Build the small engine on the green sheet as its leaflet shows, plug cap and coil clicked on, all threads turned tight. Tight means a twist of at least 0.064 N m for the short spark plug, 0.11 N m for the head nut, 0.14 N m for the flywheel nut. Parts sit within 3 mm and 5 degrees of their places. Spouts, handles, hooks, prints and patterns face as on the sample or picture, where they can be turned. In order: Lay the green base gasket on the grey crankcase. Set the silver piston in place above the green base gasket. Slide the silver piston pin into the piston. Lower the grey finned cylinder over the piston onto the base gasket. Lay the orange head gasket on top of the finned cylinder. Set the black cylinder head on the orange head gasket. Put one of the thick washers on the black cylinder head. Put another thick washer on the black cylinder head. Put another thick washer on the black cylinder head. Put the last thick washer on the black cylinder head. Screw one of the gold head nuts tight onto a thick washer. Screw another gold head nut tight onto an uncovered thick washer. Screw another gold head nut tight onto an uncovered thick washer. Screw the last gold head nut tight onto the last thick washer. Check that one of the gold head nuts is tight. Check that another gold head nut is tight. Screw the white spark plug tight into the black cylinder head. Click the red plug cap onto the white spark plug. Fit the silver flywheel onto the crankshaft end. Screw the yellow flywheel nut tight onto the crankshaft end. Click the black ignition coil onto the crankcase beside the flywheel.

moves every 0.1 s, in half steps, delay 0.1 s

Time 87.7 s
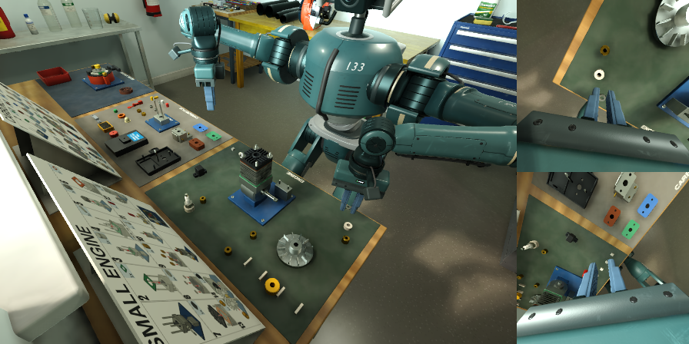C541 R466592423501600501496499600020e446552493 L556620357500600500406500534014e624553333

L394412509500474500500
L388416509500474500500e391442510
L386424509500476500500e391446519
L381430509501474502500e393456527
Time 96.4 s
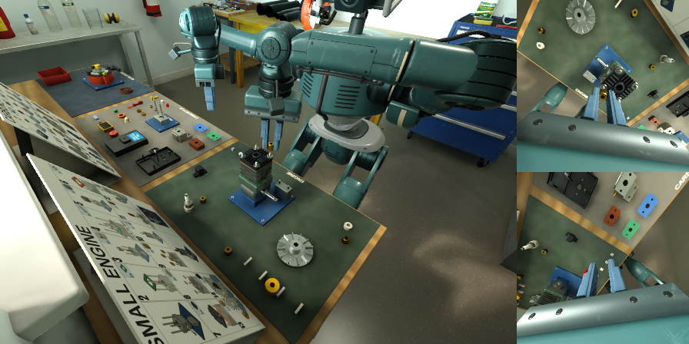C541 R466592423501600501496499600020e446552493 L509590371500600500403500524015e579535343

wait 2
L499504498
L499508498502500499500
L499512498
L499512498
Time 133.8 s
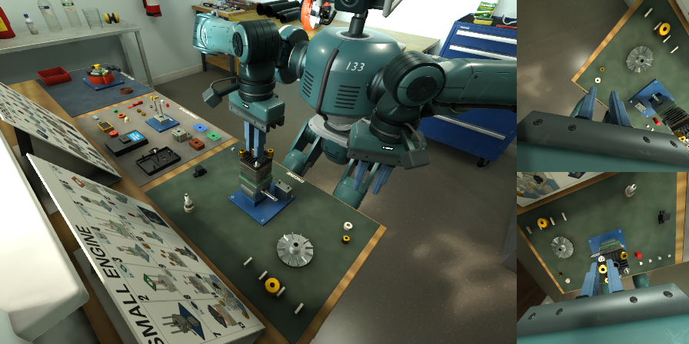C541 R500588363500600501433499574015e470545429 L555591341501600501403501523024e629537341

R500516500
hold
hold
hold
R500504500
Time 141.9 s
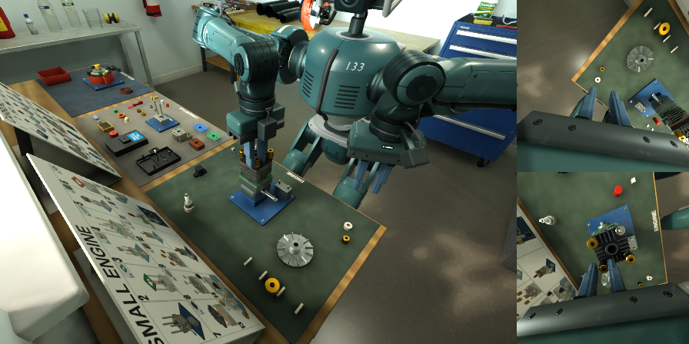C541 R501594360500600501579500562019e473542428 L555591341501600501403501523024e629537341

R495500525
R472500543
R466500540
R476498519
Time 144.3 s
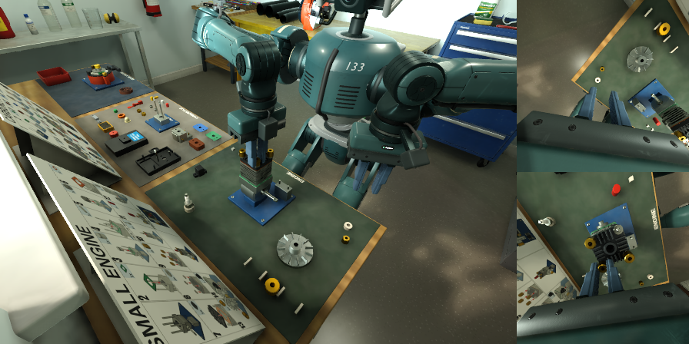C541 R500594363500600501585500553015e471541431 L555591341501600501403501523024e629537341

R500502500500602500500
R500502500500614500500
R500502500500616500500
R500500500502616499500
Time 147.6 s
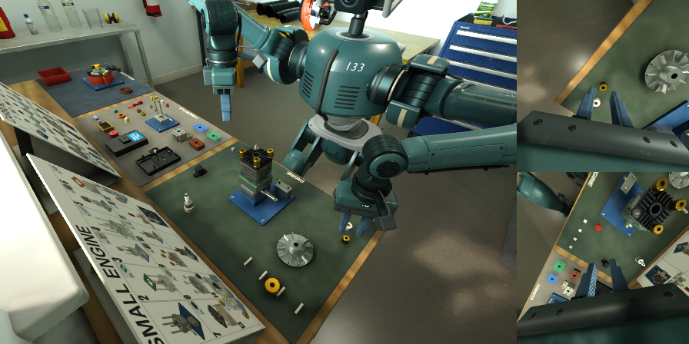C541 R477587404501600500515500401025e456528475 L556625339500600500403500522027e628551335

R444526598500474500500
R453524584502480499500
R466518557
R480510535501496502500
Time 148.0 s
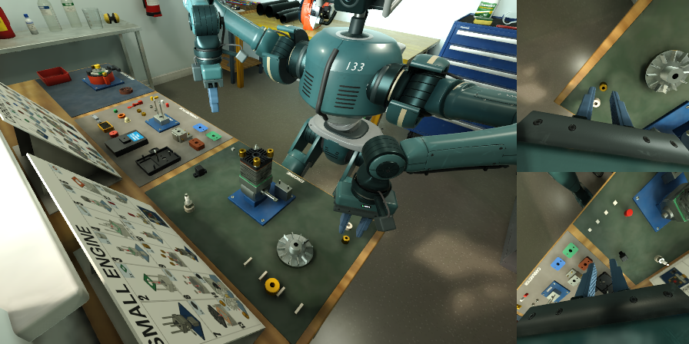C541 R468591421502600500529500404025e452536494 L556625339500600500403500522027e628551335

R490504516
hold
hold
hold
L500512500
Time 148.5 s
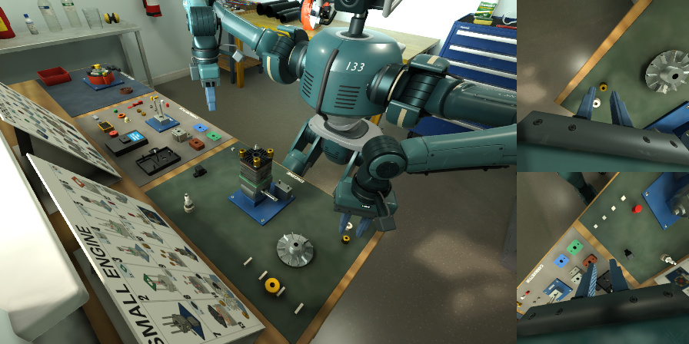C541 R467592423501600500530500405025e452537496 L556625339500600500403500522027e628551335

L501524502e497518495
L501534502e498528492
L500536500
L497530499
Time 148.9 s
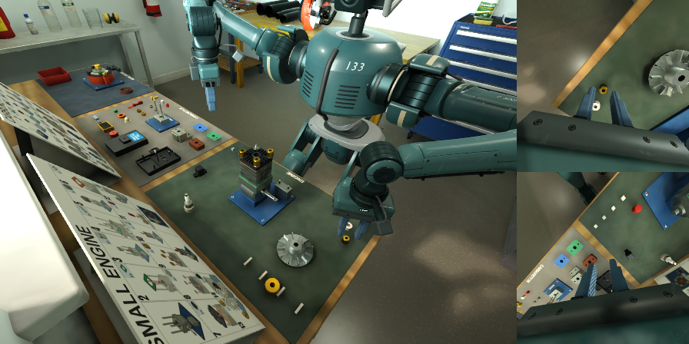C541 R467592423501600501530500405025e452537496 L556630340501600500403500522027e628555334

L500520500
L500510500
L500504500503500501500
hold
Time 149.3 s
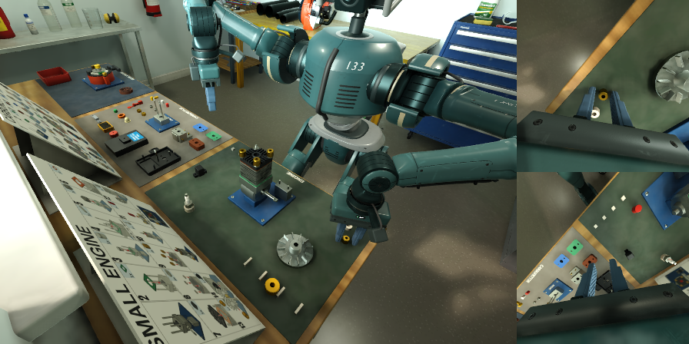C541 R467592423501600501530500405025e452537496 L556634340500600500403500522027e627556333

hold
L500500500500500500481
hold
hold
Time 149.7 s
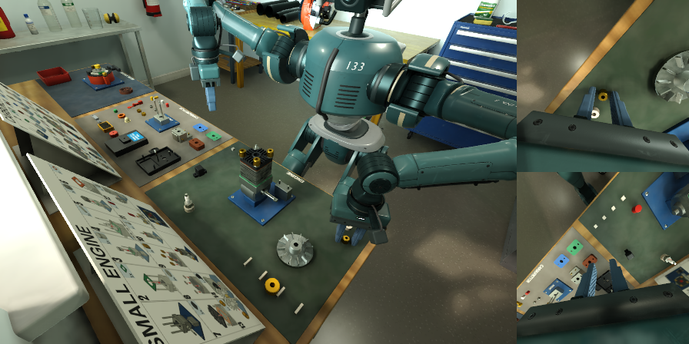C541 R467592423501600501530500405025e452537496 L556634339500600501403500522019e627556333

hold
hold
hold
L501482502
L499462503
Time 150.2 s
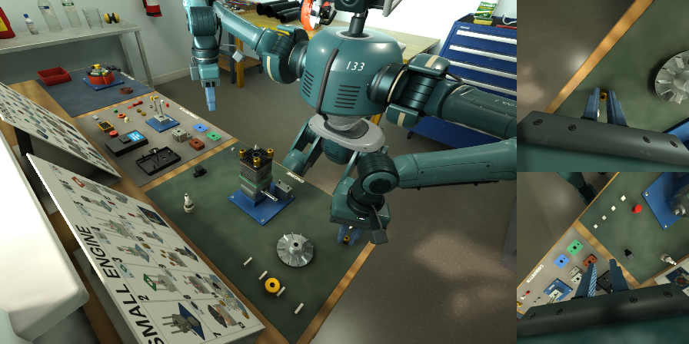C541 R467592423501600501530500405025e452537496 L556633340500600501403500522015e627556333

L488434508
L475414517
L454400532
L438400545499500498500e436438506
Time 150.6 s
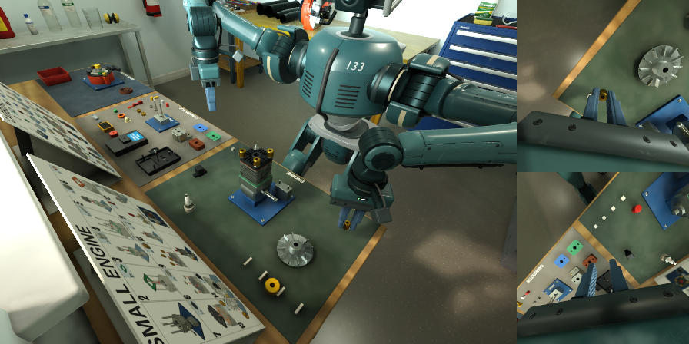C541 R467592423501600501530500405025e452537496 L552619342500600501403500522015e627552334

L424406554e420434509
L415414559e411438514
R500500500 L409424564
L406430568
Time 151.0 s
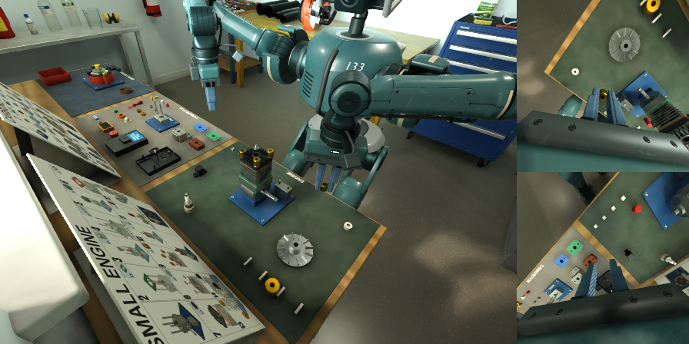C541 R467592423501600501530500405025e452537496 L534598355501600500402501522015e606537337

L404438571501498502500
L403446569
L401458570
L405472568
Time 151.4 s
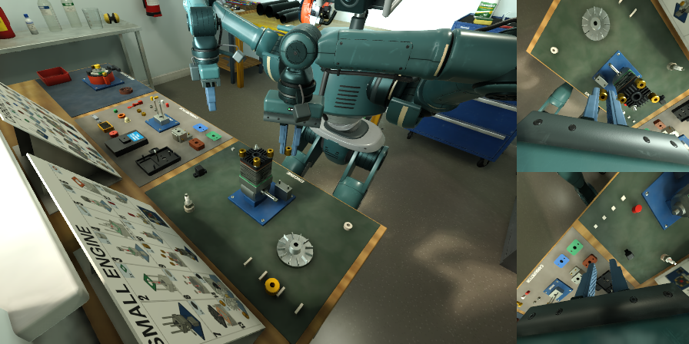C541 R467592423501600501530500405025e452537496 L514587369501600500402501521015e584529345

L422496558e418490546
L443514542
L470526520
L488526506
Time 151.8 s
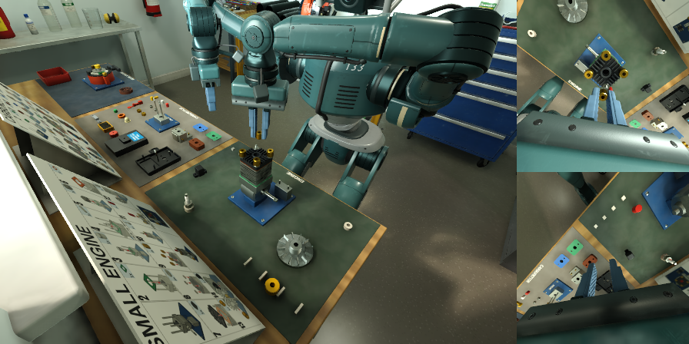C541 R467592423501600501530500405025e452537496 L501588378501600500402501521015e571529352

L498518501500500500500
hold
L500502500
hold
hold
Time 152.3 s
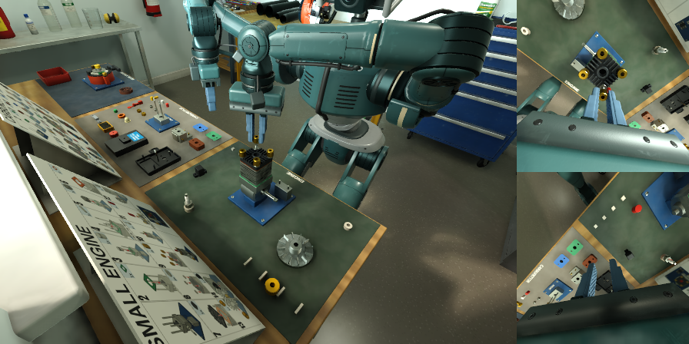C541 R467592423501600501530500405025e452537496 L501590379501600500402501521015e570530352

L499504498
L499508498500498500500
L499510498
L501512497
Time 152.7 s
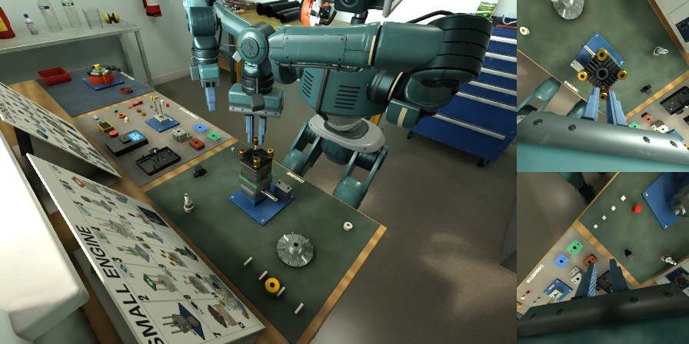C541 R467592423501600501530500405025e452537496 L500592378501600500402501520015e570530352

L502512499
L500510500
hold
hold
L500504500502522499500
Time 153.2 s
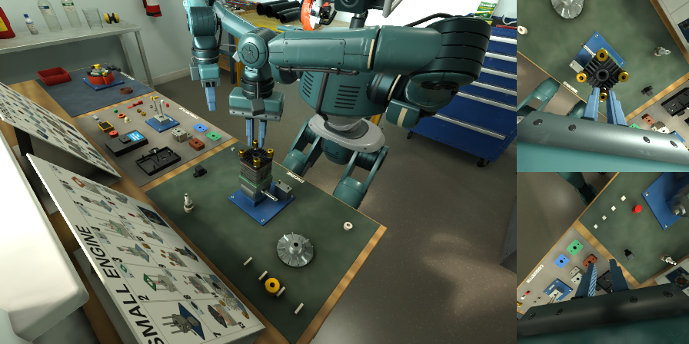C541 R467592423501600501530500405025e452537496 L500593378500600500402500520015e570531351

L500504500502550499500
L500504500500580500500
L500504500500602500500
L500504500500612500500
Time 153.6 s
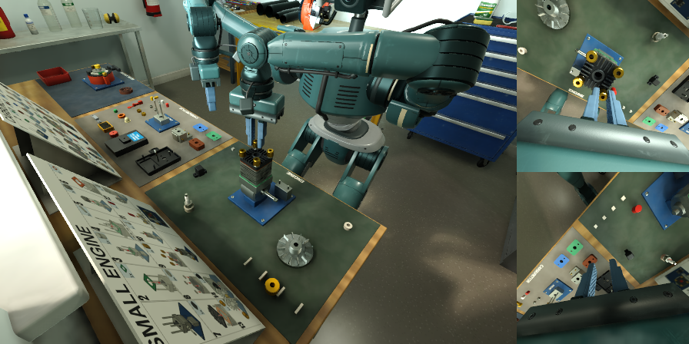C541 R467592423501600501530500405025e452537496 L500593378501600500418500558015e569535349

L500504500500614500500
L500504500500616500500
L500504500500612500500e495520491
L500504500500594500500
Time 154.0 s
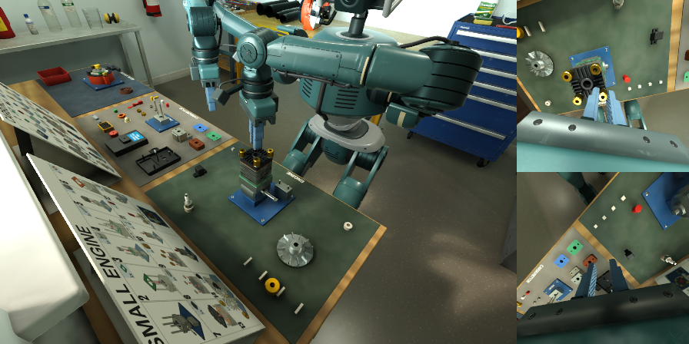C541 R467592423501600501530500405025e452537496 L500593378501600500485500599015e568540347

L500504500500570500500
L500504500500540500500
hold
hold
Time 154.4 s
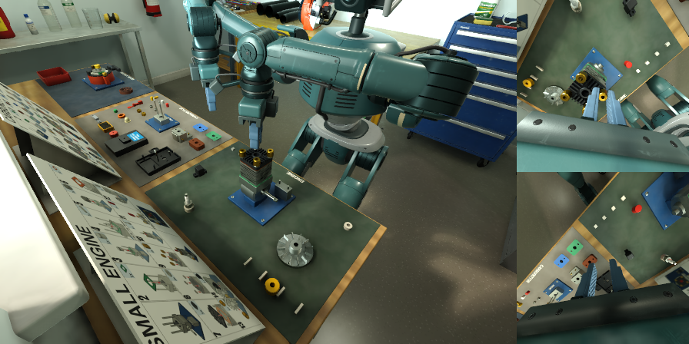C541 R467592423501600501530500405025e452537496 L500593378501600500525500597015e567541346

hold
L502504499500500500510
L500504500500500500504
hold
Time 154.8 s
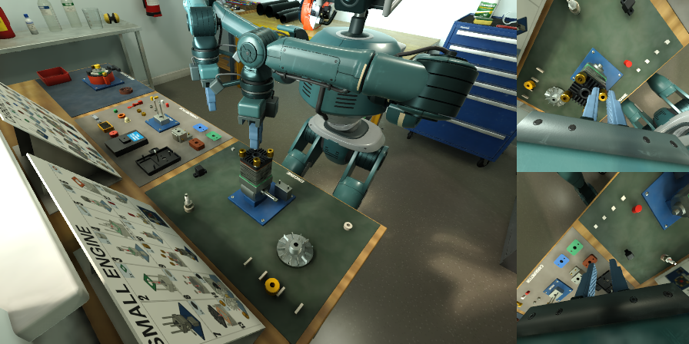C541 R467592423501600501530500405025e452537496 L500594378501600500527500596020e568541346

L500500500
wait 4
L486502503
L474502506
L487502497
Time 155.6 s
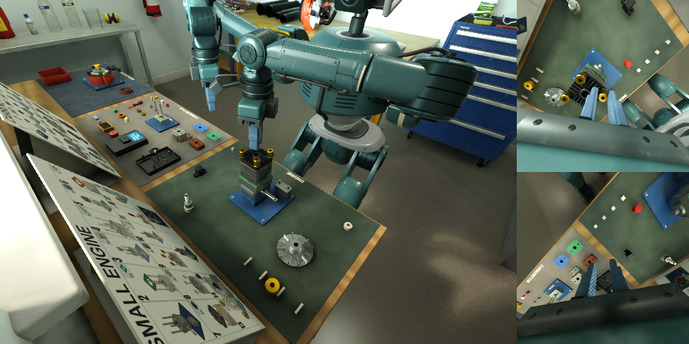C541 R467592423501600501530500405025e452537496 L499594379501600500527500596019e565542347

L515502486
L541500484
L549500486
L527500500
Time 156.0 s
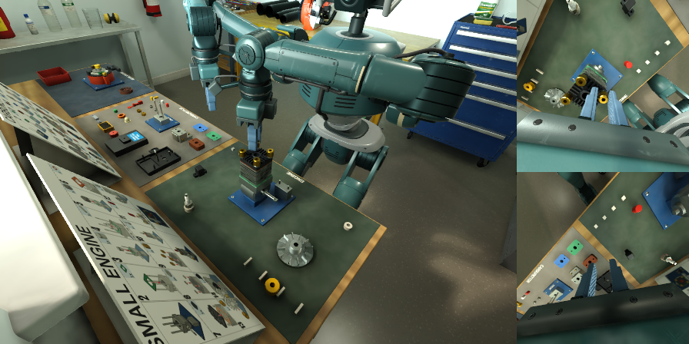C541 R467592423501600501530500405025e452537496 L502594377501600500527500596019e571542344

L490500516
L457500522
L445500515
L465500502
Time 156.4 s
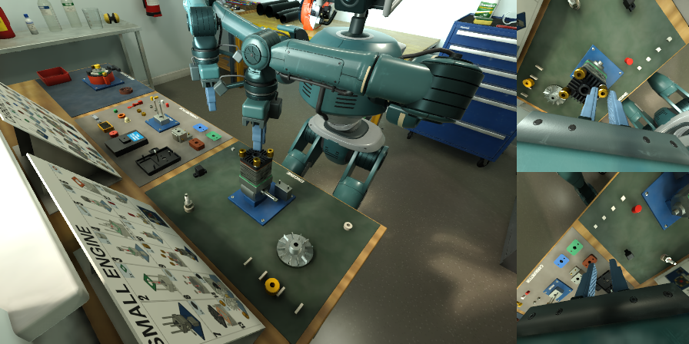C541 R467592423501600501530500405025e452537496 L499594379501600500526500596019e565542348

L498500487
L536500477501500502500
L554500484
L543500492
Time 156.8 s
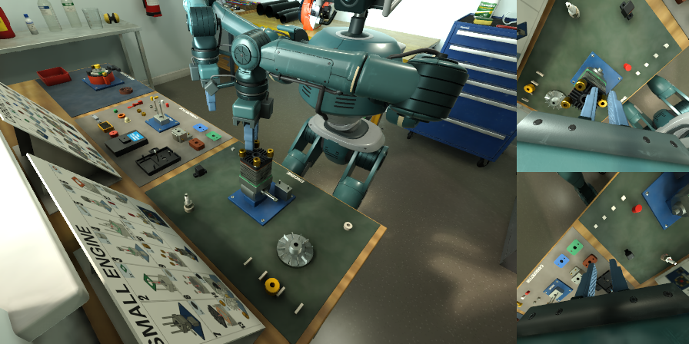C541 R466592423501600500530500405025e452537496 L501594378500600501527499596019e570542345

L514500506
L476500519
L449500519
L452500511
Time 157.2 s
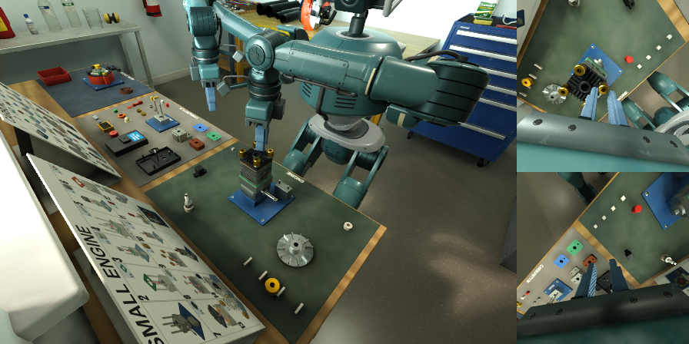C541 R467592423501600501530500405025e452537496 L501594379500600500526500596019e567542346

L474500497
L513500482e518494491
L545500477
L553500485
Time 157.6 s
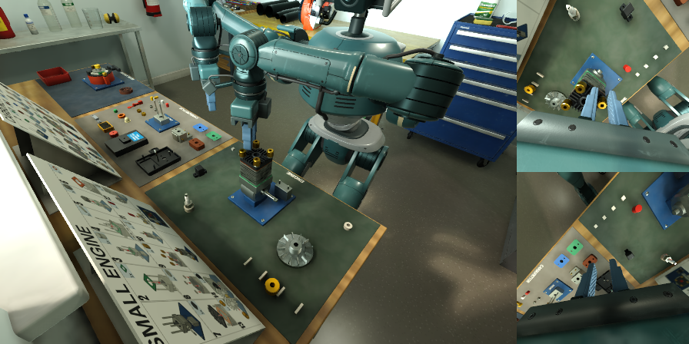C541 R466592423501600501530500405025e452537496 L499594378500600500527499596019e568542346

L538500494
L498500510
L462500522
L448500517
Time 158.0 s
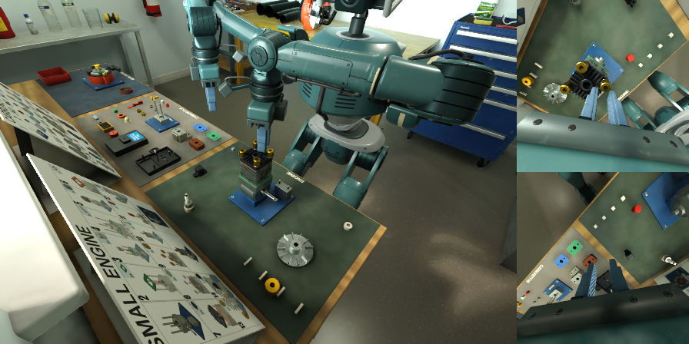C541 R467592423501600501530500405025e452537496 L503594378500600500527500596019e568541346

L456500506
L491500491
L528502479
L551500481
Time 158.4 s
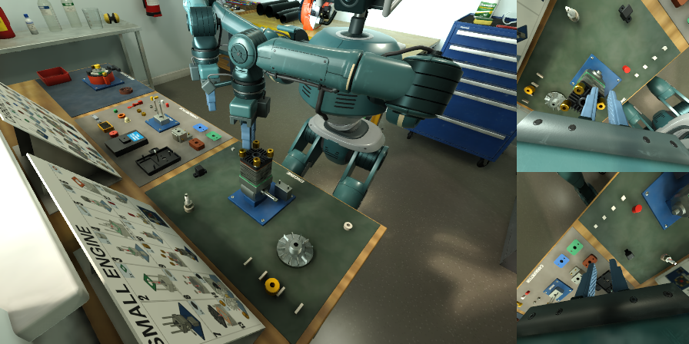C541 R466592423501600501530500405025e452537496 L497594379500600500527500596019e566542347

L551500485
L521500501
L484500517
L454500521
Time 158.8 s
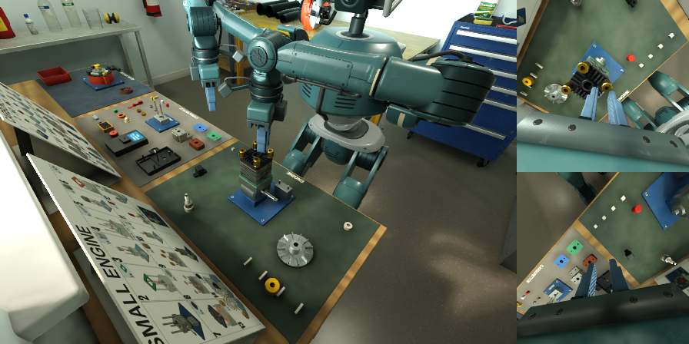C541 R467592423501600501530500405025e452537496 L504594378500600500527500596019e570542345

L446500514
L471500501
L505500484
L540500477
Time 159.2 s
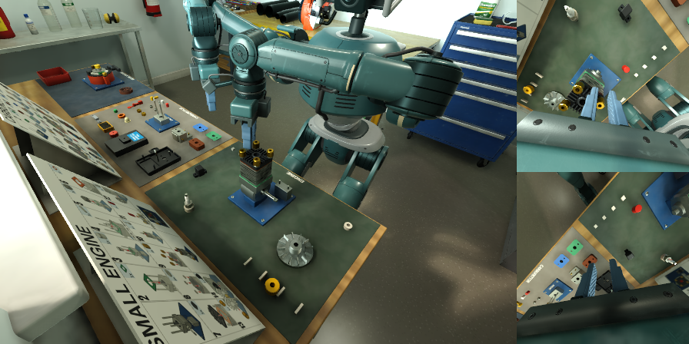C541 R466592423501600501530500405025e452537496 L497594379501600500527500596019e565542347

L556500483
L541500493
L510500506
L470500520
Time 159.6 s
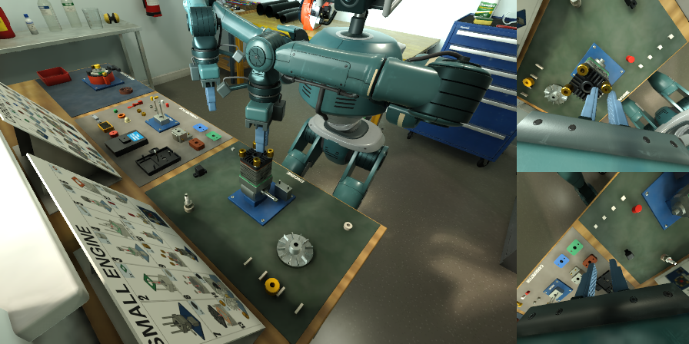C541 R467592423501600501530500405025e452537496 L505594377500600500527500596019e571542344

L447500520
L453500508
L479500495
L520500481
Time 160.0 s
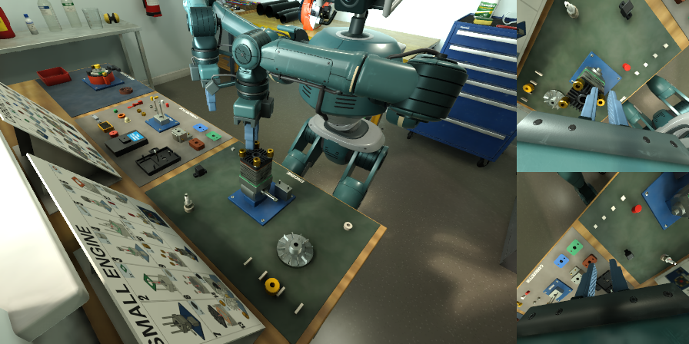C541 R467592423501600501530500405025e452537496 L497594380501600500527500596019e564543348

L550500479e547492474
L553500485
L532500497
L491500513
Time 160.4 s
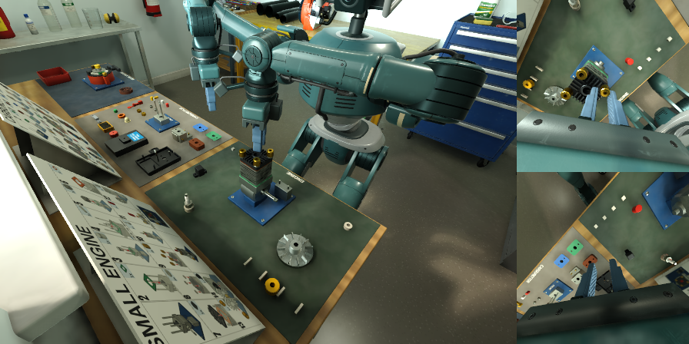C541 R467592423501600501530500405025e452537496 L504594377500600500527500596019e572542344

L457498522
L449500515
L460500505
L496500488
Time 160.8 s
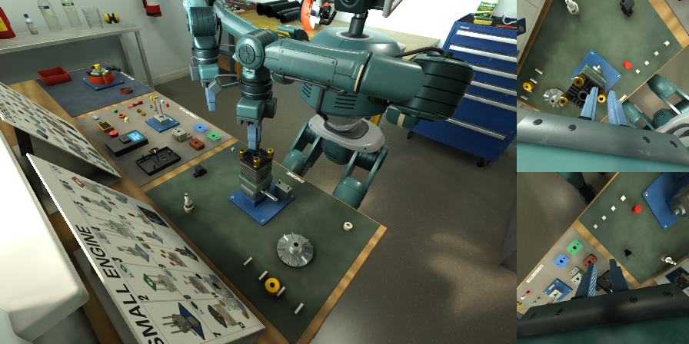C541 R467592423501600501530500405025e452537496 L498594379501600500527500596019e566542347

L532502479
L546500484
L539500489
L511500499
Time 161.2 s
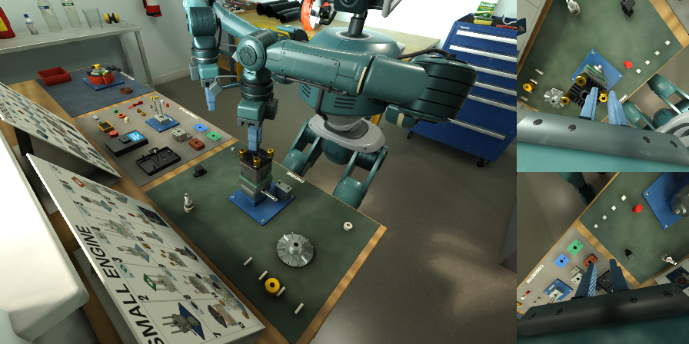C541 R467592423501600501530500405025e452537496 L502594378500600501527499596019e570542344

L485500505
L479500508
hold
hold
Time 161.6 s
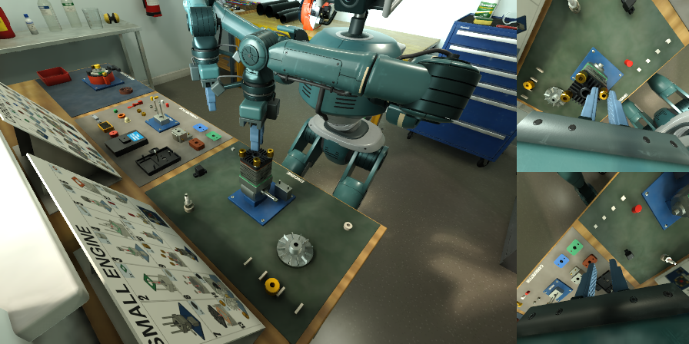C541 R466592423501600501530500405025e452537496 L500594378500600500527500596019e568542346

hold
L500500500500502500481
L498500501500506500500
L499500498500524500500
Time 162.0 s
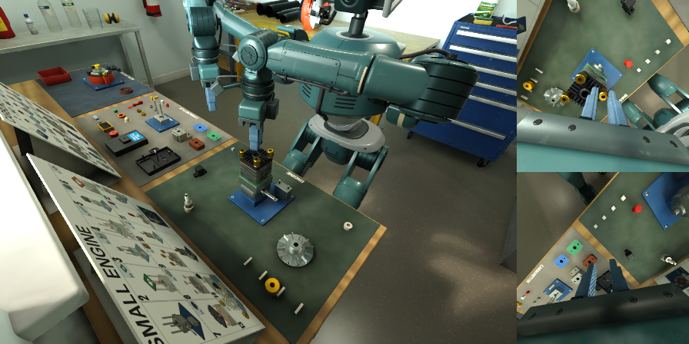C541 R467592423501600501530500405025e452537496 L501594378500600500528500596015e568542346

L500500500500548500500
L500500500500578500500
L500500500500602500500
L500500500500614500500e496516496
